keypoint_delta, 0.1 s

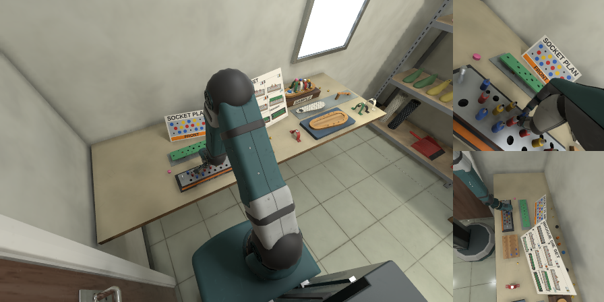R -104 775 523, -1 100 2, -43 -2 90, 1, tips 15 35 125, 16 58 126, 6 45 63. Base. Head -23 52. Camera 1621, 0 79 62, 100 0 0

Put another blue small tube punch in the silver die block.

R500501500502500495498499504t500497500i500503500m500500500 B500500500 E501500
